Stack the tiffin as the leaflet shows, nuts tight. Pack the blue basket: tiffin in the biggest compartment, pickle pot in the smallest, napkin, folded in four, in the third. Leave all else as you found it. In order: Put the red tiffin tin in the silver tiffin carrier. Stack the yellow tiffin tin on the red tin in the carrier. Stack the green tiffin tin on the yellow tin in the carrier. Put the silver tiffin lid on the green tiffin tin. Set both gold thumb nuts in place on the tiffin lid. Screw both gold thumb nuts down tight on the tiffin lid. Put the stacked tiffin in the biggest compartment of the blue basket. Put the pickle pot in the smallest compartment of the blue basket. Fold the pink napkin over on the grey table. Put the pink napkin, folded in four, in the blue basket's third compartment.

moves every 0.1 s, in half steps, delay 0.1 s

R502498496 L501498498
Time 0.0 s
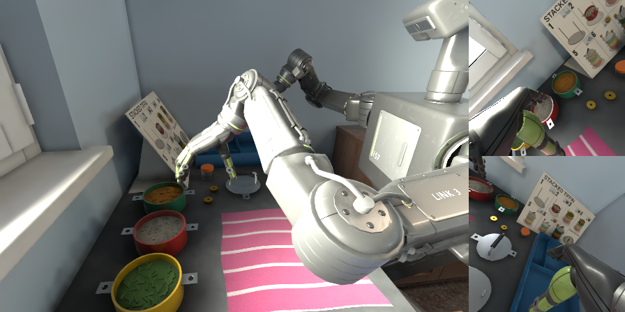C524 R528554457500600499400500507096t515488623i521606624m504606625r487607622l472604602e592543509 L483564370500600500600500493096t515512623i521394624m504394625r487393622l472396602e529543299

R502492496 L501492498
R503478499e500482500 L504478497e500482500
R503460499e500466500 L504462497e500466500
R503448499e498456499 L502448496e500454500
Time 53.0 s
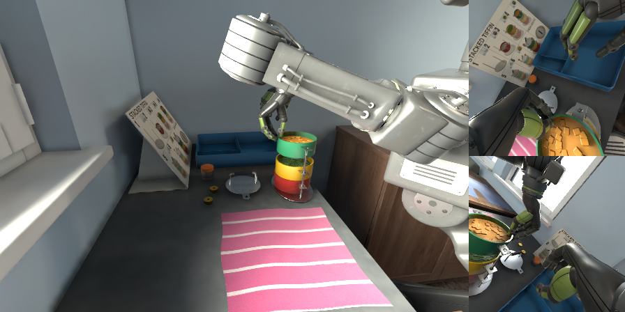C524 R536552462466591475426458448034t515522625i521572625m504572625r488572622l472574609e640541490 L533559423525596488589473463000t516460624i521448625m506448625r488455621l473451609e507498352

L503506499
hold
hold
L501498498
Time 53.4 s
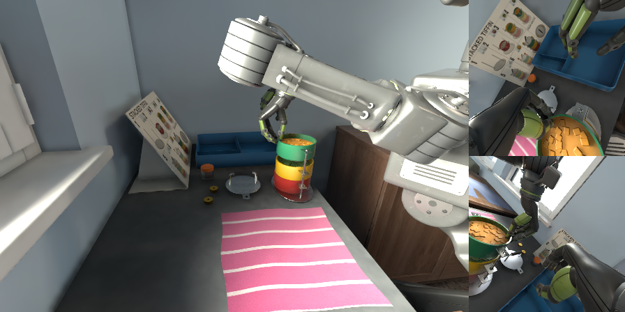C524 R536552462466591475426458448034t515522625i521572625m504572625r488572622l472574609e640541490 L533561423524596488589473463000t516460624i521448625m506448625r488455621l473451609e507499353

hold
Lm499512493r500501499
hold
hold
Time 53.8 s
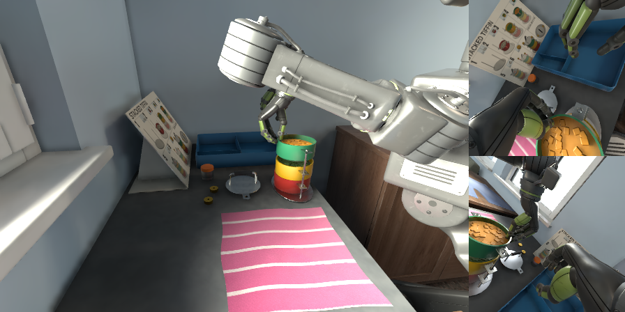C524 R536552462466591475426458448034t515522625i521572625m504572625r488572622l472574609e640541490 L533561423524596488589473463000t515460623i521448625m502449624r488455620l473451609e507499353

L503510499m503507496
L503522499
L503524499
L503518499500502500500t505463479m502510495
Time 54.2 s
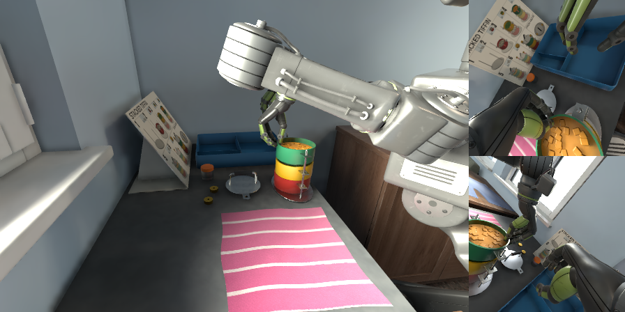C524 R536552462466591475426458448034t515522625i521572625m504572625r488572622l472574609e640541490 L533564423524596488589473463000t515460623i521448625m503448624r488455620l473451609e507500353

L503508499
L503500499
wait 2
L501496498
hold
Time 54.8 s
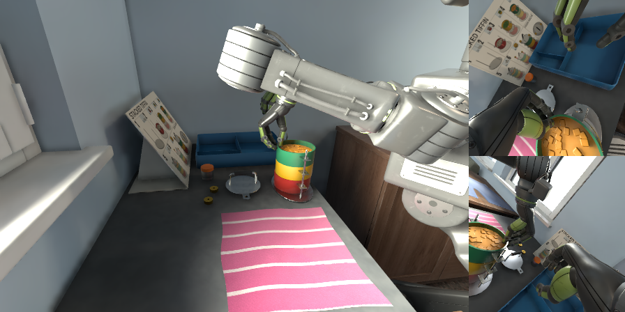C524 R536552463466591475426458448034t515522625i521572625m504572625r488572622l472574609e640541490 L533566423524596488589473462000t515460624i521448625m504448624r488454620l473451609e506501354

hold
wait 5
L503498499500500500500t503473487i498518492m501507496
L503500499t500492497i499505498m500502499r500501500
Lt500501500i500499500m500499500r500499500l500499500
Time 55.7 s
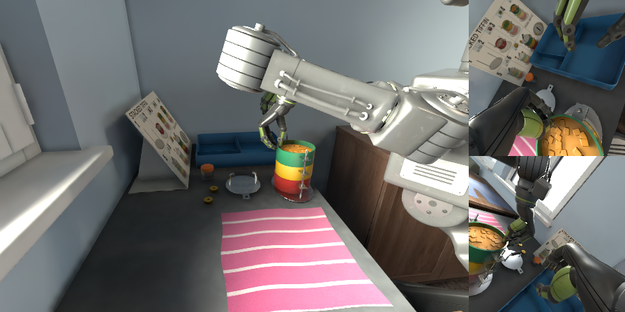C524 R536552462466591475426458448034t515522625i521572625m504572625r488572622l472574609e640541490 L533566423524596488589474462000t516460624i522448626m504448624r488454620l473451609e506501353

L503502499t500503500i500497500m500496500r500496500l500496500
Lt500504500i500493500m500494500r500493500l500493500
Lt500513500i500486500m500485501r499480501l500482501
Lt500515500i500487500m500488501r500481501
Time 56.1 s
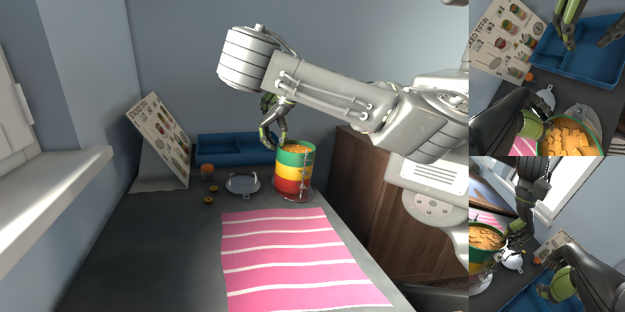C524 R536552463466591475426458448034t515522625i521572625m504572625r488572622l472574609e640541490 L533566423524596488589473462007t515465624i521442626m504443624r488449620l473445609e506501354

Lt500511500i500492500r500487501l500490500
Lt500502500r500495500l500495499
Lt500498500
Lr500499500l500498500
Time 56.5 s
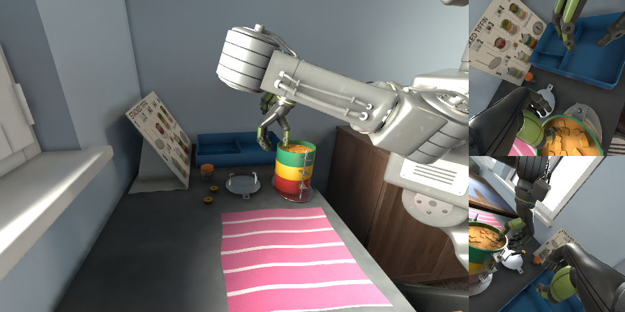C524 R536552463466591475426458448034t515522625i521572625m504572625r488572622l472574609e640541490 L533567423524596488589473462029t515477624i521432626m504433625r487432621l472431609e506501354

Lt500498500
L502496501
hold
L501490498
L501470498
L503450499
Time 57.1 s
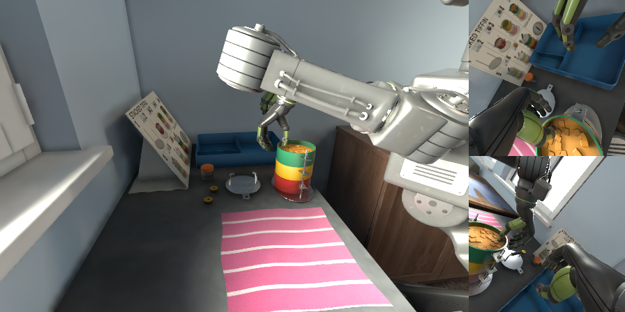C524 R536552463466591475426458448034t515522625i521572625m504572625r488572622l472574609e640541490 L533566423524596488589473462027t515474624i521432626m504432625r487432622l472430609e506501354

L503442499
L503446499
L501466498
hold
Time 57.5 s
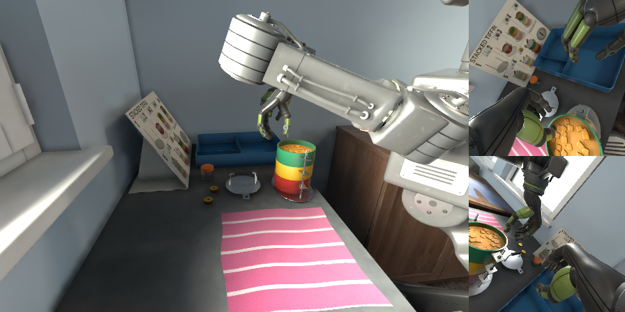C524 R536552462466591475426458448034t515522625i521572625m504572625r488572622l472574609e640541490 L533555423524596488589473463027t515474624i521432626m504432625r487432622l472430609e507497352

hold
hold
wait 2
Lt499505501i499494501m500504497r500501499
Lt499517502i497481502m501517484r501514492l502507498
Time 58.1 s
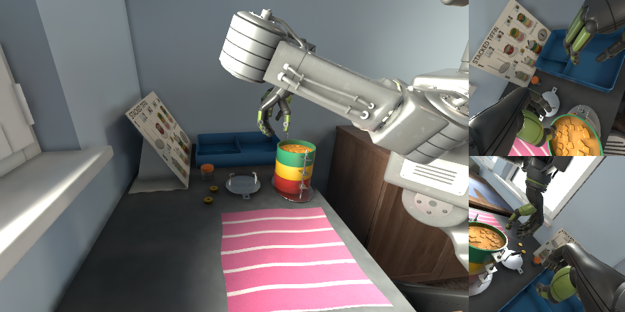C524 R536552462466591475426458448034t515522625i521572625m504572625r488572622l472574609e640541490 L533554423524596488589473462027t515474624i521432626m504433625r487432621l472430609e508497352

Lt500529501i496470500m502523467r502528472l505523487
L502498501t501531498i495471497m502518457r502525457l507531468
Lt501522497i497482496m501507471r502512457l504522456
Lm500500484r500501475l501507467
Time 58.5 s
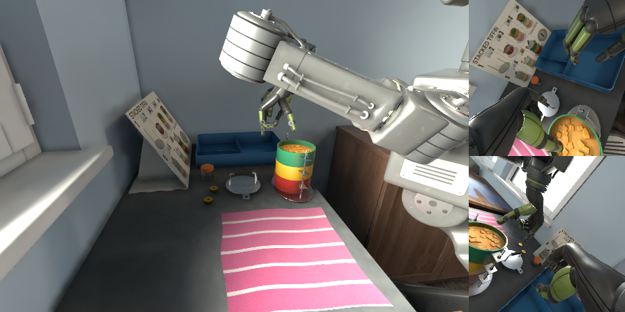C524 R536552462466591475426458448034t515522625i521572625m504572625r488572622l472574609e640541490 L533554423524596488589473462062t515505625i516399625m506457584r490461584l479459586e508497352

Li499498499m500499494r500499490l500500484
Lr500499497l500499496
L501498498500502500500t499494501i499507500r500500498l500500498
L493498497501512503500t500488501i500512500
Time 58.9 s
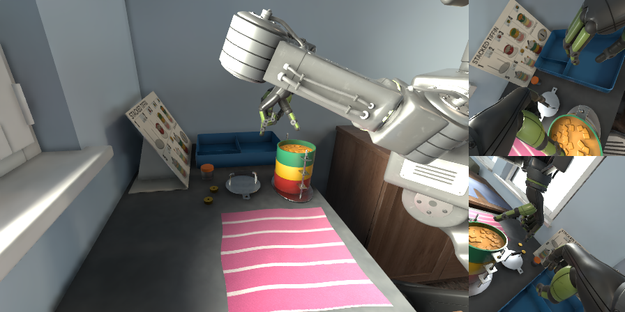C524 R536552462466591475426458448034t515522625i521572625m504572625r488572622l472574609e640541490 L533554423524596488589473462070t515512623i515398625m506456575r490460567l479461561e508497352

L483498494505526504500t500485501i500512500
L471498491507540508500t500488500i500511500e491516454
L463498489509550509500t500488500i500513500e490522442
L459496488511554510500t500487500i500513500e489530433
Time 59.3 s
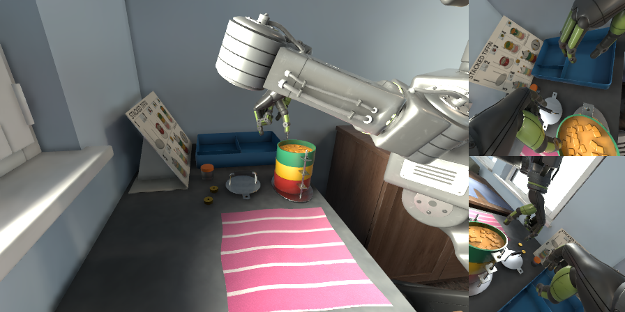C524 R536552463466591475426458448034t515522625i521572625m504572625r488572622l472574609e640541490 L528554422517598486579478442045t515495624i515414625m506456575r490460566l478461560e506499346

L459500488512556508500t500488500i500511500
L459508488512558508500t500490500i500505500
L458520487514558509500t500498500i500505500l501500499
L458546487514556507500t501484497i502519496m500500497r500499498l501499498
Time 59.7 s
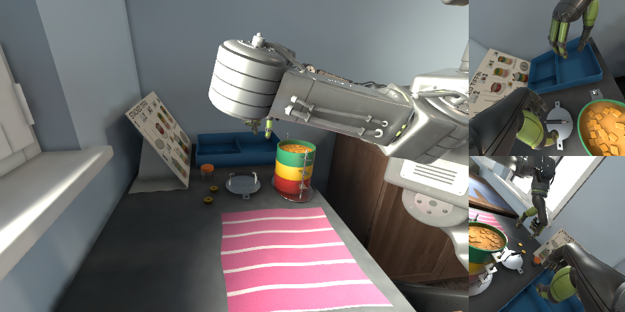C524 R536552462466591475426458448034t515522625i521572625m504572625r488572622l472574609e640541490 L518555420506599490549488413025t515482624i515426625m506456574r490460566l478461560e504507332

L462568487514552504500t500495499i500506499m500500499r500499500l501500500
L468576487512544503500t501481496i502515496m500500498r500499498l500500498
L476572491510534502500t500506501i499489502m500500502r500500501l500500501
L486556496506520501500
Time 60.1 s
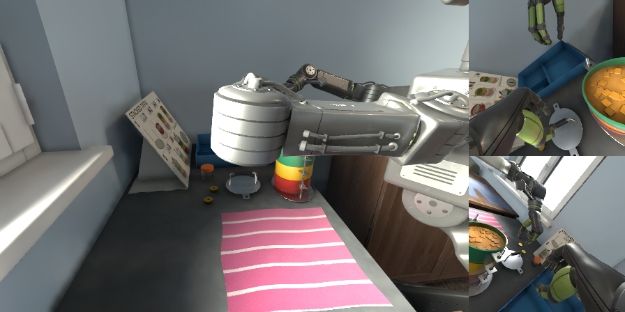C524 R536552462466591475426458448034t515522625i521572625m504572625r488572622l472574609e640541490 L509570417501600498516498401005t516468622i517440623m506456572r490459565l479461558e505518320

L496536498502510501500t499511502e500508500
L503518499e499500502
Le500498500
hold
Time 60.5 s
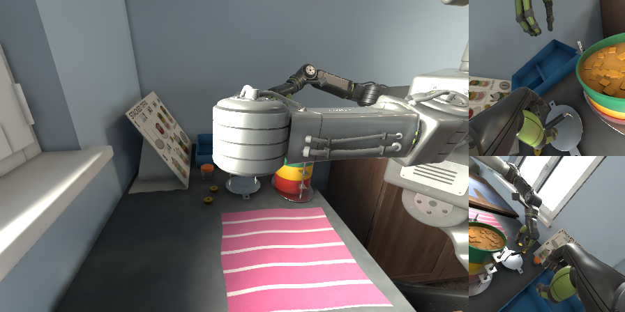C524 R536552462466591475426458448034t515522625i521572625m504572625r488572622l472574609e640541490 L508577417500600499509499400022t515479624i515427625m506456574r490460566l479461560e505521318

hold
hold
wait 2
L495512506500498500500
L489526510500494500500
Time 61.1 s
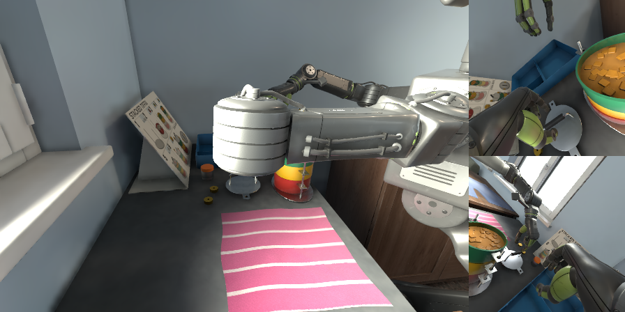C524 R536552462466591475426458448034t515522625i521572625m504572625r488572622l472574609e640542490 L508578417500600500509500400022t515479624i515427625m506456574r490460566l479461560e505521318

L489532508
L493526506502498501500
L499516502502498501500
hold
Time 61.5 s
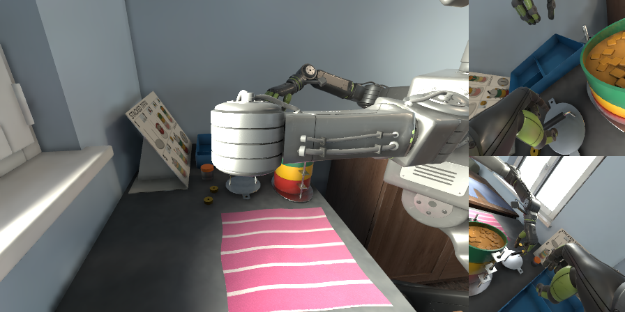C524 R535552462466591475426458448034t515522625i521572625m504572625r488572622l472574609e640542490 L505584419500600500512500401022t515479624i515427625m506456574r490460566l479461560e504523320

hold
hold
L503512499t500495500i500505500
L503524499
L503520499t500495500i500505500
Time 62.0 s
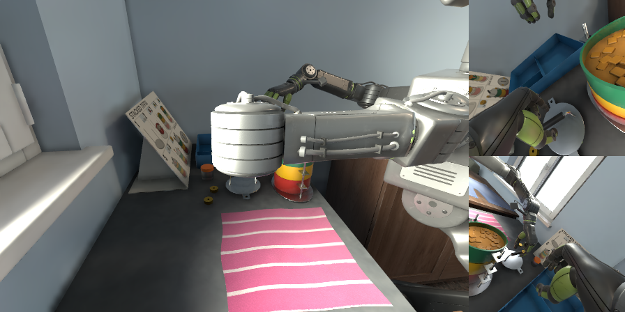C524 R536552462466591475426458448034t515522625i521572625m504572625r488572622l472574609e640542490 L506585419500600500512500401021t515478624i515428625m506456574r490460566l479461560e504524320

Lt500496500i500505500
Lt500496500i500505500
Lt500496500i500505500
Lt500496500i500505500
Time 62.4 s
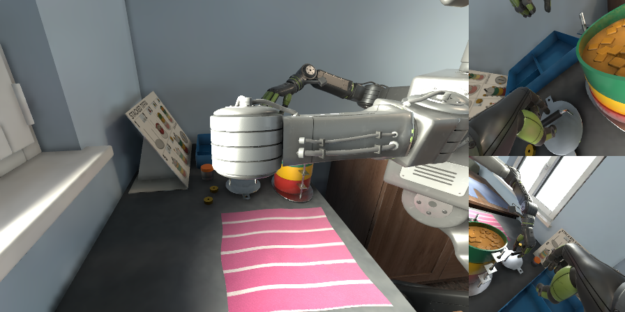C524 R536552462466591475426458448034t515522625i521572625m504572625r488572622l472574609e640542490 L506588419500600500512500401012t515472624i516435626m506456574r490460566l479461560e504524321

Lt500496500i500505500
Lt500496500i500505500
Lt500496500i501506500
Lt500498499i501503499
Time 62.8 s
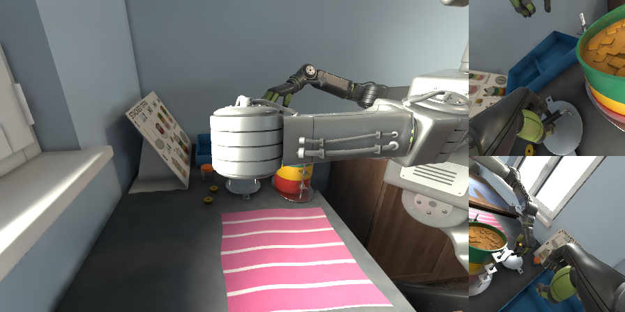C524 R536552462466591475426458448034t515522625i521572625m504572625r488572622l472574609e640542490 L506588419500600500512500401005t515468624i516440626m506456574r490460566l479461560e504524321

Lt500494498i501507497m500500498r500500499l500500499
Lt501489496i502511495m500500497r500500497l501500497
Lt501487496i502512496m500500497
Lm500500497r500500497l501499497
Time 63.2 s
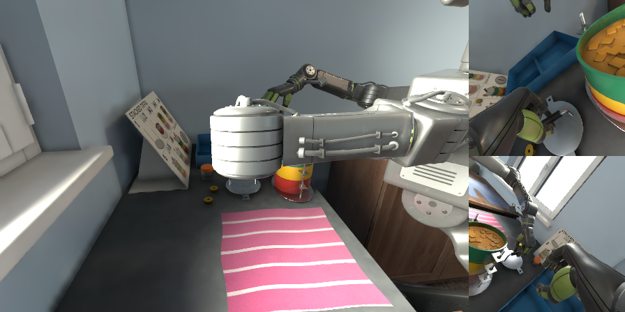C524 R536552462466591475426458448034t515522625i521572625m504572625r488572622l472574609e640542490 L506588419500600500512500401003t515467624i516442625m506456573r490460565l479461559e504524321

Lm500500497r500500497l501500498
Lm500500497l500500498
Lm500500497r500500497l500500498
hold
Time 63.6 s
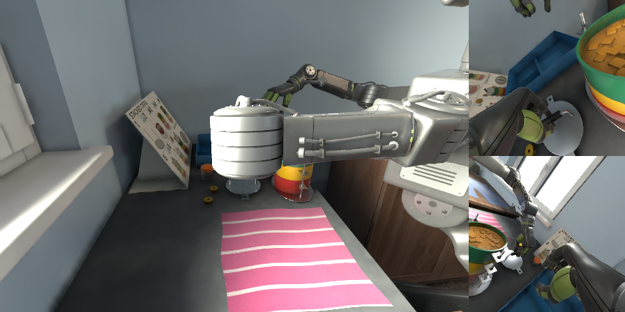C524 R536552462466591475426458448034t515522625i521572625m504572625r488572622l472574609e640542490 L506588419500600500512500401003t515467624i517442625m506456569r490460561l479460555e504524321

Lm500500497r500499497l500499498
L504492502
L504472502m500500497r500499498l500499498
L503446499
L503412499
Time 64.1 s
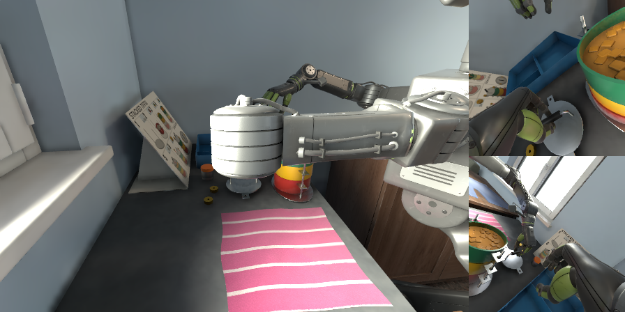C524 R536552462466591475426458448034t515522625i521572625m504572625r488572622l472574609e640542490 L506586419500600500512500401003t515467624i517442625m506456565r490459558l478459552e504524321

L503386499t502488497m500499498r500499499l500499499e504464500
L504374502e504456500
L510374502
L536390499498498499500
